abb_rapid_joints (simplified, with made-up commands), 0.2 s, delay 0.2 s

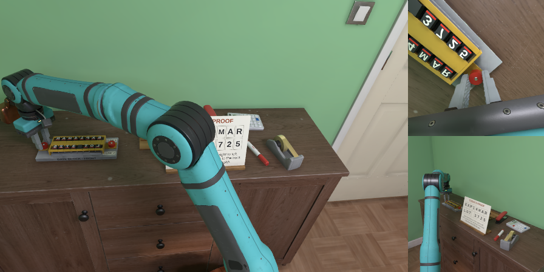R joints -59 28 75 0 77 -4, 506 741 37, 0 0 -100, -89 45 0, 23. Camera -249 284 745, 76 -9 -64, -4 -99 9
MoveAbsJ [-59.0,27.8,75.2,0.0,76.9,-4.3], v10, fine, tool0;
g_MoveTo 22.9;

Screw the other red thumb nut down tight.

MoveAbsJ [-59.1,27.8,75.2,-0.3,76.9,-35.7], v10, fine, tool0;
g_MoveTo 27.9;
